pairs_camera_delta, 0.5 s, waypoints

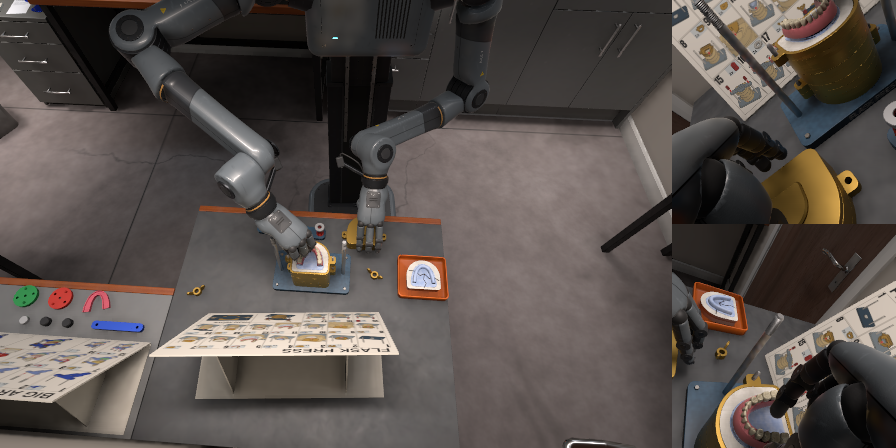R -85 49 871, 6 48 88, 77 54 -35, 10, tips 17 28 123, 25 65 125, 6 44 75, -13 40 66. L 76 12 1015, 1 50 87, 6 -87 50, 96, tips 17 13 121, 29 -105 124, 6 -107 125, -18 -107 121. Base. Camera 926, 0 -50 -86

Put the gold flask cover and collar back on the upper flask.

R: position x=+0 y=+0 z=+0 grip=-1 thumb thumb_x=+0 thumb_y=+1 thumb_z=+0 index index_x=-1 index_y=+0 index_z=+0 middle middle_x=+0 middle_y=+0 middle_z=+0 ring ring_x=+0 ring_y=+0 ring_z=+0 | L: position x=+0 y=+6 z=+11 rotation rx=-0.1 ry=-0.1 rz=+0.0 thumb thumb_x=+0 thumb_y=-5 thumb_z=+2 index index_x=-1 index_y=+4 index_z=+1 middle middle_x=+0 middle_y=+2 middle_z=+0 ring ring_x=+0 ring_y=+2 ring_z=+0 | base forward=+0 left=+0 turn_left=+0.0
